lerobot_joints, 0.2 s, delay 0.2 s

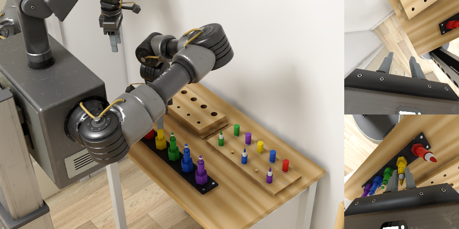R joints 102 -4 -110 110 -66 5 49, 396 9 111, 0 0 -100, 44 90 -1, 18. L joints 124 48 -120 121 -75 17 117, 450 336 231, 1 0 -100, -68 -73 0, 45. Torso joints 716. Base. Camera -373 -1194 1316, 44 64 -64, 80 -59 -5
{"right_j1.pos": 102.1, "right_j2.pos": -4.3, "right_j3.pos": -110.4, "right_j4.pos": 109.9, "right_j5.pos": -66.1, "right_j6.pos": 4.6, "right_j7.pos": 49.0, "right_grip.pos": 17, "left_j1.pos": 123.7, "left_j2.pos": 48.1, "left_j3.pos": -119.7, "left_j4.pos": 121.2, "left_j5.pos": -75.3, "left_j6.pos": 16.6, "left_j7.pos": 116.7, "left_grip.pos": 41, "t1.pos": 715.7, "forward.pos": 0.0, "left.pos": 0.0, "turn_left.pos": 0.0}

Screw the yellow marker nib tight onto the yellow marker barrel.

{"right_j1.pos": 100.1, "right_j2.pos": -3.7, "right_j3.pos": -108.1, "right_j4.pos": 109.6, "right_j5.pos": -69.2, "right_j6.pos": 3.6, "right_j7.pos": 104.6, "right_grip.pos": 10, "left_j1.pos": 123.7, "left_j2.pos": 48.0, "left_j3.pos": -119.7, "left_j4.pos": 121.1, "left_j5.pos": -75.3, "left_j6.pos": 16.6, "left_j7.pos": 116.5, "left_grip.pos": 41, "t1.pos": 715.4, "forward.pos": 0.0, "left.pos": 0.0, "turn_left.pos": 0.0}
